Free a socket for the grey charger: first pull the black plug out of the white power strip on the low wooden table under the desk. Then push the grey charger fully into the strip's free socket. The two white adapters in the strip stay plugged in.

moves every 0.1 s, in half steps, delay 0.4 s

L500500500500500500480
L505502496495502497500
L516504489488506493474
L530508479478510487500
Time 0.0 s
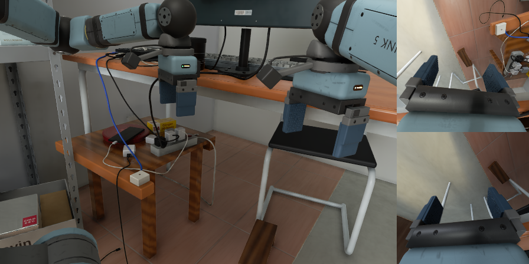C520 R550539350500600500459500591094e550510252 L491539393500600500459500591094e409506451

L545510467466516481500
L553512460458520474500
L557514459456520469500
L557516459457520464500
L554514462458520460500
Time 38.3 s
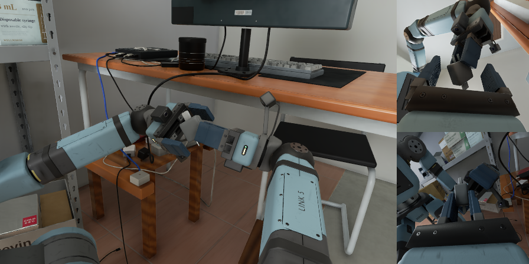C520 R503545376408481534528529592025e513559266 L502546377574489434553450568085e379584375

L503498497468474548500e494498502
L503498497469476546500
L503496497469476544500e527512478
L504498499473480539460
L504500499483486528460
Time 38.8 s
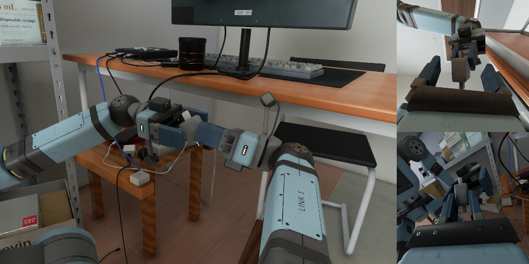C520 R503545376408481534528529592025e513559266 L502545376588509454546498589085e372581377

L502500499490492515460
L502500499495498505460
L500500500498500501460
L500500500500500500460
L500500500500500500474
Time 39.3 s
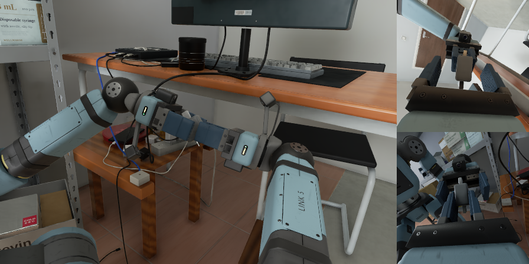C520 R503545376408481534528529592025e513559266 L503545376590527465527528592060e378584373

hold
hold
hold
hold
R500500500500500500535
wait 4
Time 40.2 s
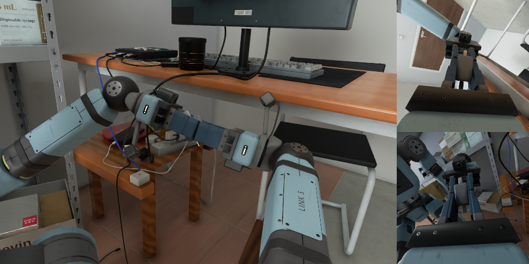C520 R503545376408481534528529592025e513559266 L503545376589528465527529592025e378584373

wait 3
R508500498
R517504493
R534508486 L495504505501498502500
R550510478 L486510518501496504500
R549508466 L472520541501494510500e471490508
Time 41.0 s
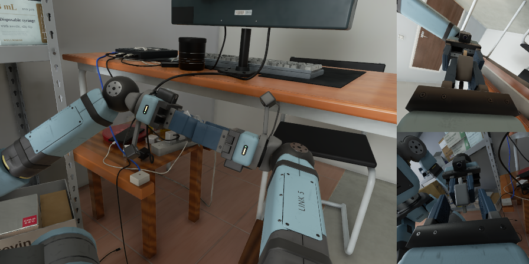C520 R504545376408481534528529592060e513559266 L503545376589528465527529592025e378584373

R532506452 L457530562500488516500e456486512
R511500437 L444538576501484518500e444482514
R490496426 L438540584502482520500e439480513
R478492421 L434540585505478524500e441478510
R476492420501500502500 L431540586507476525500e443476505
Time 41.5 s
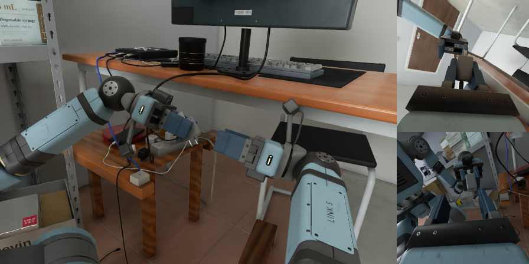C520 R514547368408481534528529592060e517559260 L497549385589535470520530593025e372582375

R479494433 L429538586506474523500e447478502
R485496454 L429538586506474523500e452478501
R491498474 L431538588507472525500e459480501
L432536590509472525500e468482503
L437536592508472523500
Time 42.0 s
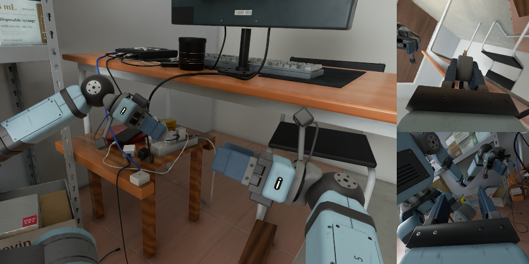C520 R510545347408481535528529591060e516567239 L478560408584554490494528596025e355576377

L444538597508472523500
L456540602510470520500
R500500500 L469542604509470518500
L485544604509472516500e532508526
L499546602508474514500e545512529
